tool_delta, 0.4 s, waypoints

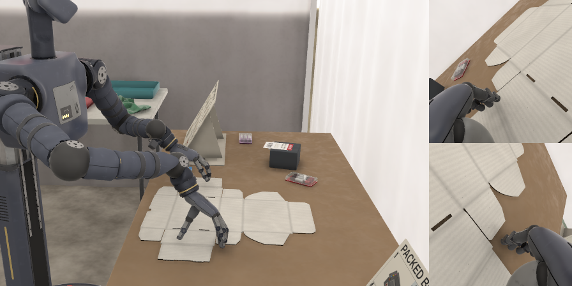R -31 705 1207, -16 94 -31, 98 17 1, 96, tips 15 -12 123, 21 106 124, 4 106 125, -13 107 122, -28 104 102. L -76 704 1627, 17 99 -4, -96 17 21, 96, tips 15 12 123, 21 -106 124, 4 -106 125, -13 -107 122, -28 -104 102. Base. Camera 1516, 0 33 94, 100 -1 0

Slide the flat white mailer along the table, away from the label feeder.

R507500513499500500500t500500500i500500500r500500500l500500500 L502500517500500500500 B500500500
